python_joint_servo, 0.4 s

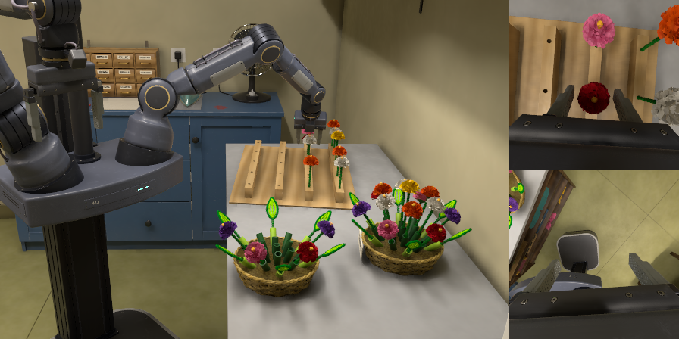R joints 0 6 16 94 -21 86 19, 389 -216 1204, 0 0 -100, 0 -100 0, 110. L joints 49 48 -47 71 13 37 53, 143 781 894, -27 30 -91, 74 67 0, 62. Torso joints 581. Base. Camera 1312 -613 1512, -67 64 -38, 69 73 2
right.servo_j([-0.006, 0.098, 0.275, 1.649, -0.363, 1.505, 0.327])
right.gripper.move(0.110)
left.servo_j([0.859, 0.839, -0.813, 1.233, 0.222, 0.654, 0.927])
left.gripper.move(0.062)
torso.move(0.581)
base.move(0.000, 0.000, 0.000)

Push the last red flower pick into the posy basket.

left.servo_j([0.859, 0.842, -0.814, 1.229, 0.222, 0.657, 0.928])
left.gripper.move(0.022)
